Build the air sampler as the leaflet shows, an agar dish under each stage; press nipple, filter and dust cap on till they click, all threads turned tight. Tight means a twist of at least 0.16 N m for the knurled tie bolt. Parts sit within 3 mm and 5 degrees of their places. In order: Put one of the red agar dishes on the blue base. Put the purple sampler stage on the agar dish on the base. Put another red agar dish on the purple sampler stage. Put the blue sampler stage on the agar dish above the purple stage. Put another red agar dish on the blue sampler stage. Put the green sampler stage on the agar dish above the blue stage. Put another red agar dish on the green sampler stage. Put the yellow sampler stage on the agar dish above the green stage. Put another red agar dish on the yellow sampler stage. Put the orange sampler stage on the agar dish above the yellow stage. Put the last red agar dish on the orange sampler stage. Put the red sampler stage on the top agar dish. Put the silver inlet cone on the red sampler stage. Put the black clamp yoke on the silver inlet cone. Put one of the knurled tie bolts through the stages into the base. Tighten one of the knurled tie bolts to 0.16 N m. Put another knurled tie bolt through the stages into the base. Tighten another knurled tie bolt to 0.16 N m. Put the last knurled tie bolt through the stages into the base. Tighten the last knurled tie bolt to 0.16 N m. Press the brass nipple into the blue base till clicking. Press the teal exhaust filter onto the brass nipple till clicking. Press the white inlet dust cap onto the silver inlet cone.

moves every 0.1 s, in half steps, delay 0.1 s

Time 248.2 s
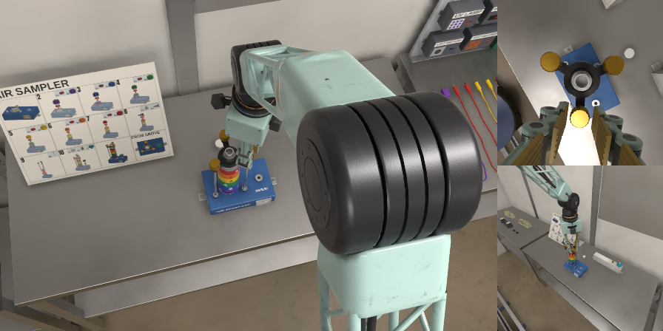C565 R513752376500600500520500598035e532587291

R500500500500420500500
R500500500500420500500
R500500500500418500500
R500500500500418500500
R500500500500420500500
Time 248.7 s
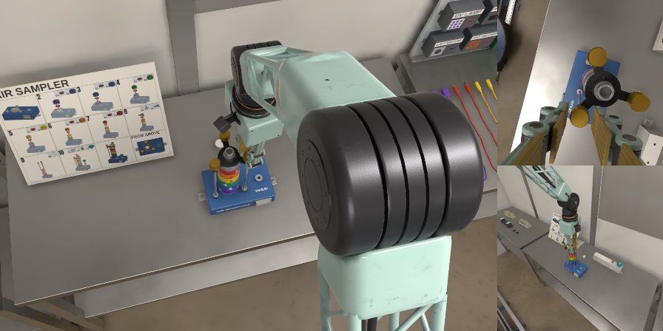C565 R513752376500600500447500585035e532587291

R500500500500420500500
R500500500500420500500
R500500500500420500500
R500498500500420500500
R500500500500420500500
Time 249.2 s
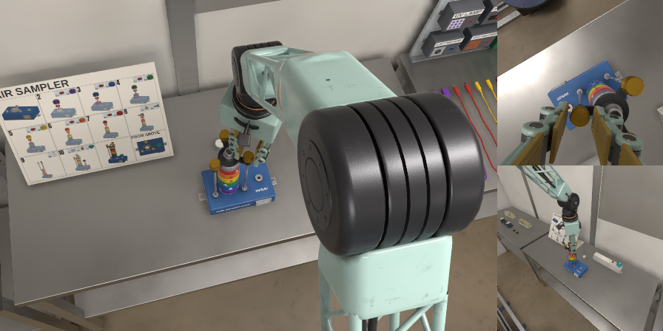C565 R513752376500600500403500525035e532587291

R500500500500420500500
R500500500500420500500
R500500500500420498500
R502500500500420498500
R500500500500420500500
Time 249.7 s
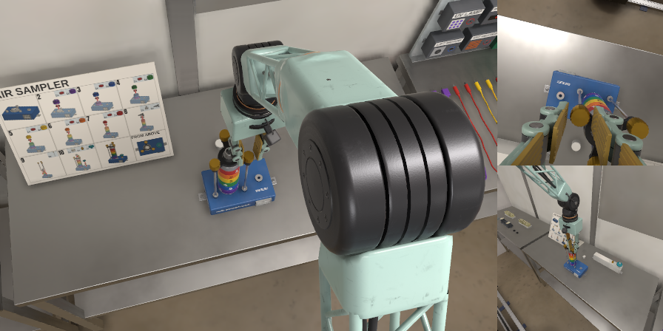C565 R513752376500600500413500452035e532587291

R500500500500420500500
R500500500500420500500
R500500500500420500500
R500500500500418500500
R500500500500420500500
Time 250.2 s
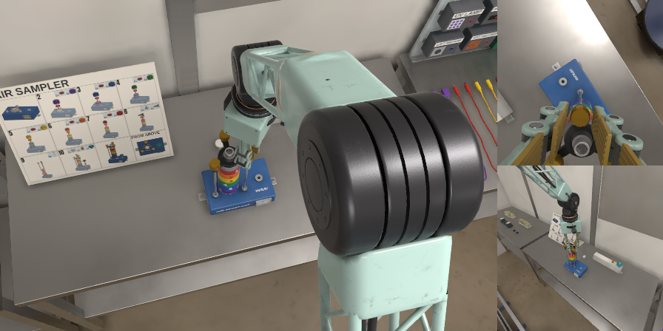C565 R513752376500600500470500405035e532587291

R500500500500420500500
R500500500500420500500
R500500500500420500500
R500500500500426500500
R500500500500436500477
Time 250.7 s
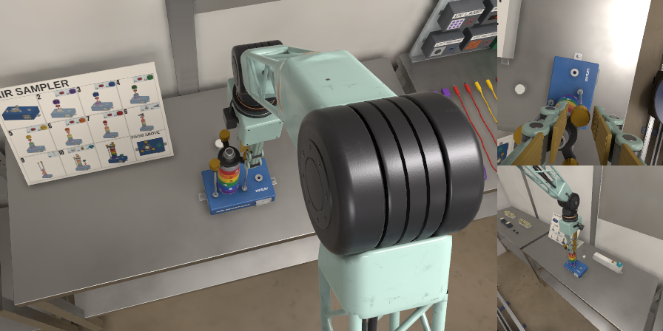C565 R513752376500600500544500410035e532587291

R500500500500458500500
R500500500500482500500
hold
hold
hold
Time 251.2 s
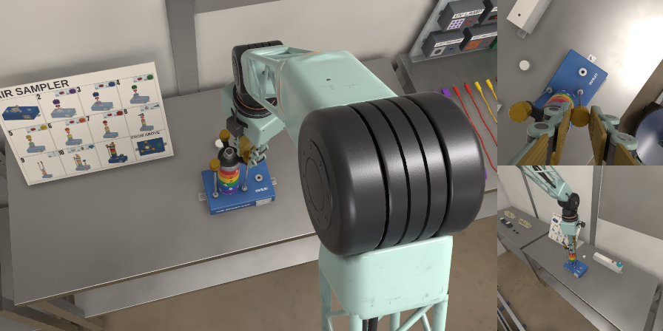C565 R513752376500600500565500424026e532587291

hold
R500500500500514500500
R500500500500536500500
R500500500500558500500
R500500500500574500500
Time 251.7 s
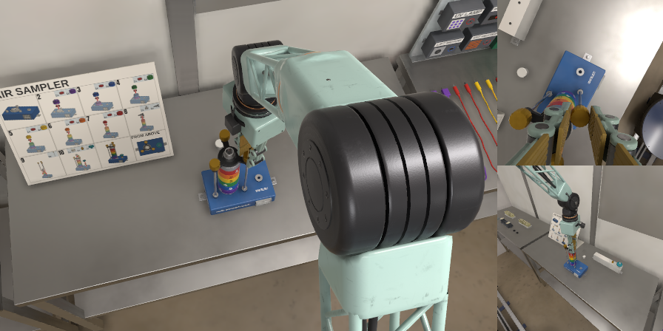C565 R513752376500600500544500410026e532587291

R500500500500580500500
R500500500500580500500
R500500500500580500500
R500500500500580500500
R500500500500580500500
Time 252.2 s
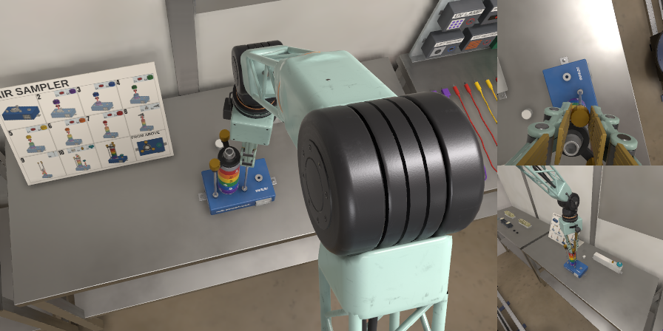C565 R513752376500600500471500404026e532587291

R500500500500580500500
R500498500500582500500
R500498500500582500500
R500498500500580500500
R500498500500580500500
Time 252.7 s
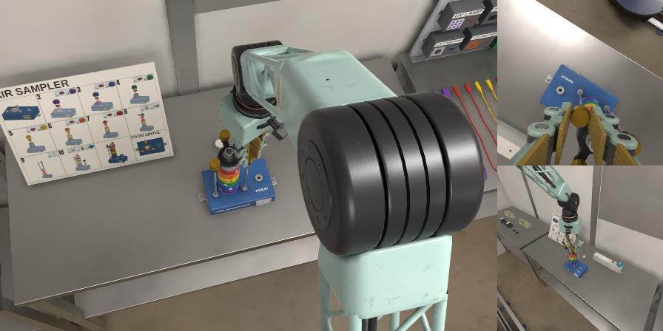C565 R513752376500600500413500451026e532587291

R500498500500580500500
R500498500500580500500
R500498500500580500500
R500498500500580500500
R500498500500582500500
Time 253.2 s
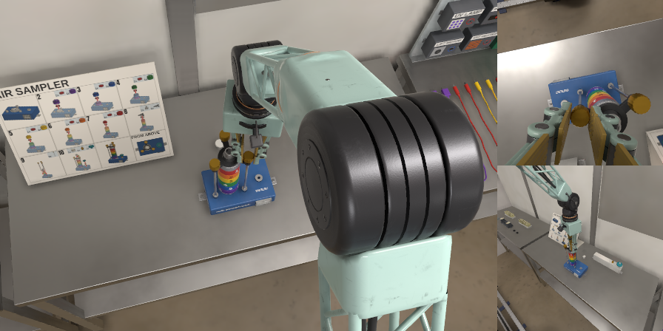C565 R513752376500600500403500524026e532587291

R500498500500582500500
R500498500500580500500
R500498500500580500500
R500498500500582500500
R500498500500580500500
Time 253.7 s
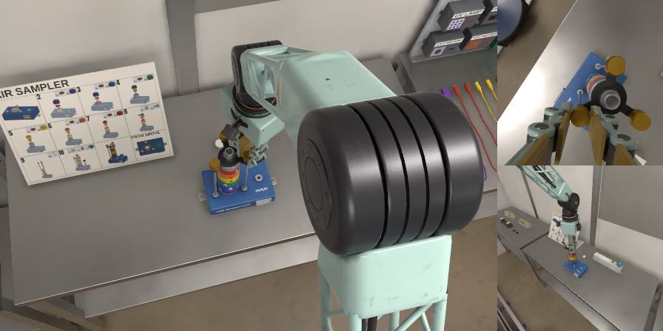C565 R513752376500600500446500584026e532587291

R500498500500580500500
R500498500500580500500
R500498500500582500500
R500498500500582500500
R500498500500580500500
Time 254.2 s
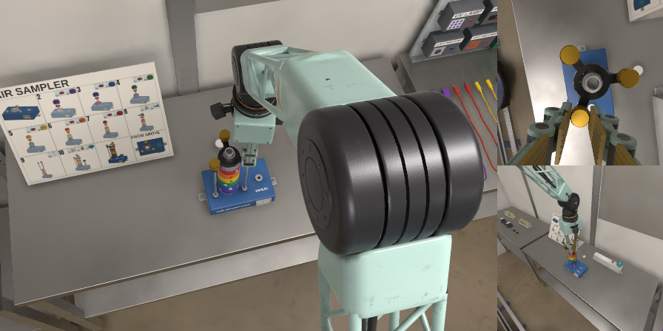C565 R513752376500600500519500598026e532587291

R500498500500580500500
R500498500500580500500
R500498500500580500500
R500498500500574500500
R500498500500564500500
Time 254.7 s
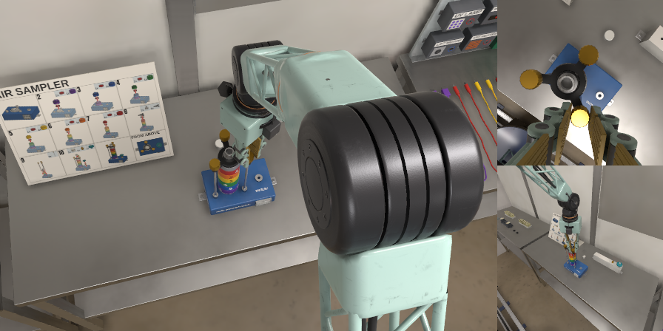C565 R513752376500600500580500560026e532587291

R500498500500542500500
R500498500500518500500
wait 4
R500496500
hold
hold
R500496500500500500510
R500496500500500500509
hold
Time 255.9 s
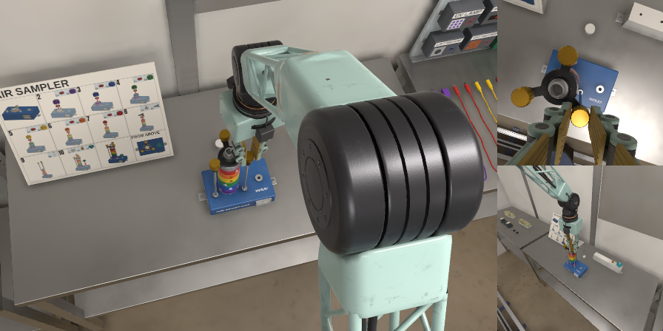C565 R513752376500600500590500543026e532587291

hold
R500500500500496500500
R500502500500476500500
R500500500500452500500
R500500500500434500500
